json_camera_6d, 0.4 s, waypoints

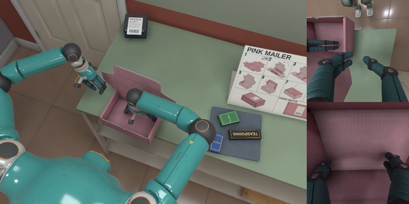R -57 62 1312, 5 34 94, -92 -34 18, 126, tips 0 -73 146, 12 72 146, -12 71 146. L -251 -59 1268, 27 57 78, -87 -21 45, 25, tips 0 21 146, 12 -20 147, -12 -21 147. Base. Camera 1232, -2 -44 -90
{"right": {"position": [-0.057, 0.062, 1.312], "rotation": [-0.381, 0.875, -0.298, -0.923, -0.341, 0.178], "gripper": 0.126, "thumb": [0.000, -0.073, 0.146], "index": [0.012, 0.072, 0.146], "middle": [-0.012, 0.071, 0.146]}, "left": {"position": [-0.251, -0.059, 1.268], "rotation": [-0.420, 0.797, -0.435, -0.866, -0.209, 0.453], "gripper": 0.025, "thumb": [0.000, 0.021, 0.146], "index": [0.012, -0.020, 0.147], "middle": [-0.012, -0.021, 0.147]}, "base": [0.000, 0.000, 0.000]}

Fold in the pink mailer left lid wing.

{"right": {"position": [-0.051, 0.046, 1.323], "rotation": [-0.351, 0.910, -0.221, -0.933, -0.322, 0.159], "gripper": 0.126, "thumb": [0.000, -0.073, 0.145], "index": [0.012, 0.072, 0.146], "middle": [-0.012, 0.072, 0.146]}, "left": {"position": [-0.268, -0.088, 1.275], "rotation": [-0.421, 0.784, -0.457, -0.798, -0.081, 0.596], "gripper": 0.025, "thumb": [0.000, 0.021, 0.146], "index": [0.012, -0.021, 0.147], "middle": [-0.012, -0.020, 0.147]}, "base": [0.000, 0.000, 0.000]}
